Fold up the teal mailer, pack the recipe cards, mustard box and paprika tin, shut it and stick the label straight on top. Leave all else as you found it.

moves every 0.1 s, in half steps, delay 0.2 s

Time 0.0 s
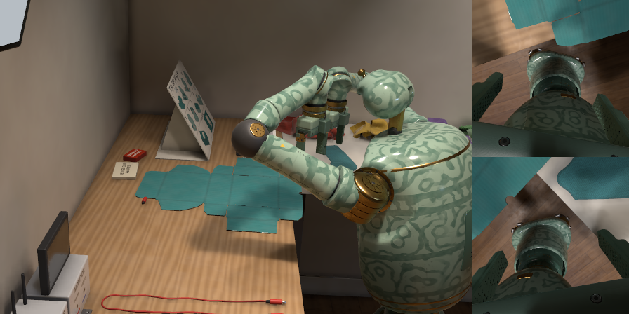C522 R583682728501600500555499583110e626646782 L558666666499600500555500584110e514634614

hold
R501496498 L501496498
R501486498e508482496 L503488500e506484495
R504474498e513464493 L504476498e511470489
R504464498502500501500e517454491 L505464496502500501500e515458487
R504458498e519448489 L502456497e518452483
R501448498e520442487 L501448498e519446485
R501444498e518440486 L501446498e521444486
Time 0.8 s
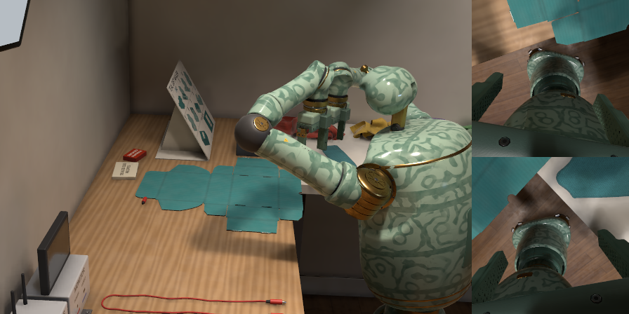C522 R583676728500600501555499583110e630637780 L559660666499600500555500584110e517625611

R501446498e518440486 L501446498e521444486
R501456498e516450489 L501456498e517452488
R500458500e515454491 L500460500e515456491
R499456502e513452490 L500458500e515454491
R502456501e513450490 L500454500500500503500e515452491
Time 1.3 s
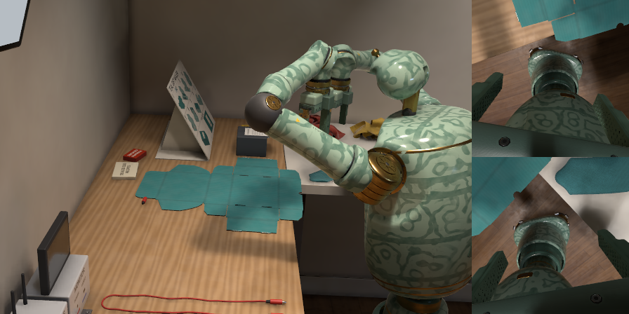C522 R584663728501600500555499583110e634622777 L559647665499600500555500584110e522612607

R503454500e513450490 L501454498e516450489
R501458498e512454491 L501458498e513454490
R500458500e510454490 L500458500e513454490
R500460500e512454491 L499460502e512456491
R500460500e510454490 L500460500e510458493
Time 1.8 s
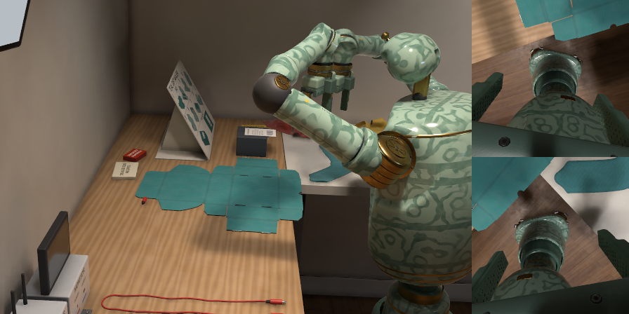C522 R584651728501600500555499583110e637609774 L559636665498600500555501584110e525599605

R500458500e509454492 L500458500e510456493
R500454500e510452490 L500456500e512452491
R500458500e509454492 L501458498e510454493
R500458500e509452492 L501456498e510454493
R500456500e509450492 L498456499498500499500e510452493
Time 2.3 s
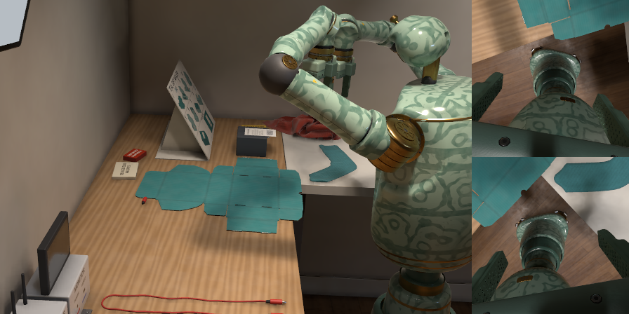C522 R584640728501600500555499583110e639597771 L559625666499600500555500584110e528587603

R500456500e507450490 L497456500e512452494
R500462500e506454492 L499462502e509458495
R500470500e506460495 L500470500e506464495
R500480500e504472498 L500482500e502474497
R500492500e501488498 Le501486498
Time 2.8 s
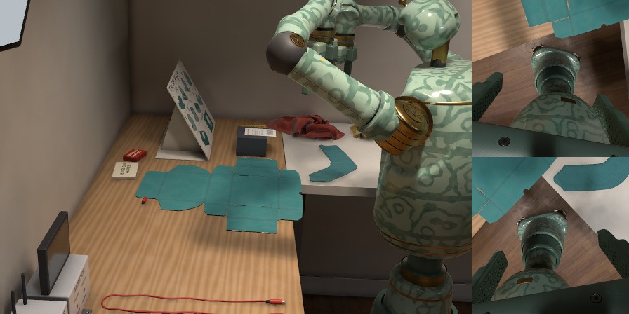C522 R583630728501600500555499583110e641585769 L558614666499600500555501584110e531576602

hold
hold
hold
hold
hold
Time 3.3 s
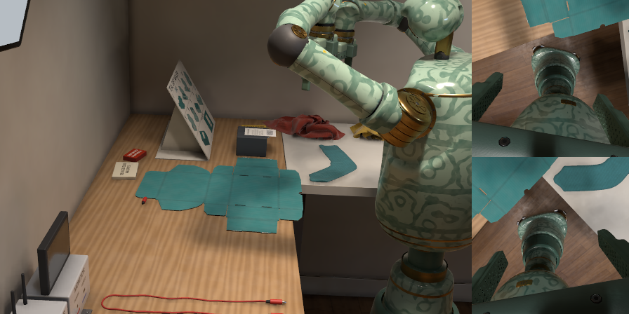C522 R583629728501600500555499583110e641583769 L558613666499600500555501584110e531574601

B503497504
B508492512
B513486521
B518481529
B523477535
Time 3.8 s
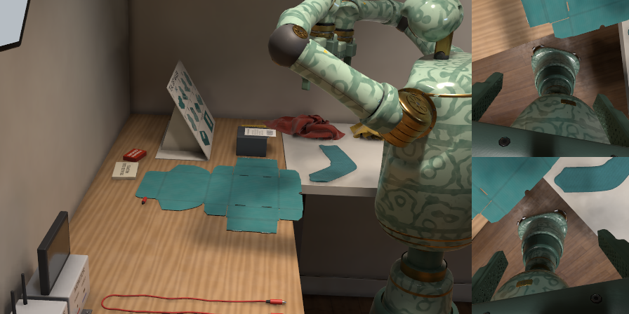C522 R581628729500600501554499584110e637583773 L557613666499600500553501585110e532574602

B525474538
B526473540
B526473540
B525475538
B522478533
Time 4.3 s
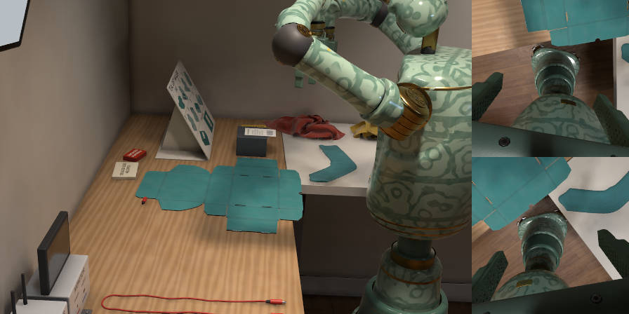C522 R566628738501600500542499591110e615583789 L551613673499600500541501591110e535574605

B518482527
B512487519
B506493511
hold
hold
